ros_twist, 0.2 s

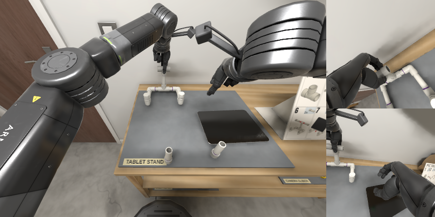R 480 -168 202, 30 12 -95, 83 -53 19, 39, tips 15 20 124, 23 74 125, 7 74 125, -10 40 66, -21 39 60. L 701 -6 159, -6 4 -100, -100 -1 6, 18, tips 16 -29 124, 24 -61 125, 6 -62 125, -10 -43 56, -22 -42 51. Base. Head 0 35. Camera 170 -1 409, 71 0 -71, 0 -100 0

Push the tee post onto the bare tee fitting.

right_twist: {linear: {x: 0.000, y: -0.002, z: 0.000}, angular: {x: 0.00, y: 0.00, z: 0.00}}
right_gripper: {position: 0.039}
right_thumb: {thumb_x: 0.000, thumb_y: 0.000, thumb_z: 0.000}
right_index: {index_x: 0.000, index_y: 0.000, index_z: 0.000}
right_middle: {middle_x: 0.000, middle_y: 0.000, middle_z: 0.000}
right_ring: {ring_x: 0.000, ring_y: 0.000, ring_z: 0.000}
right_little: {little_x: 0.000, little_y: 0.000, little_z: 0.000}
left_twist: {linear: {x: 0.000, y: -0.004, z: -0.003}, angular: {x: -0.04, y: -0.01, z: 0.00}}
left_gripper: {position: 0.003}
left_thumb: {thumb_x: 0.000, thumb_y: 0.000, thumb_z: 0.000}
left_index: {index_x: 0.000, index_y: 0.000, index_z: 0.000}
left_middle: {middle_x: 0.000, middle_y: 0.000, middle_z: 0.000}
left_ring: {ring_x: 0.000, ring_y: 0.000, ring_z: 0.000}
left_little: {little_x: 0.000, little_y: 0.000, little_z: 0.000}
cmd_vel: {linear: {x: 0.000, y: 0.000}, angular: {z: 0.00}}
head: {pan: 0.00, tilt: 0.00}
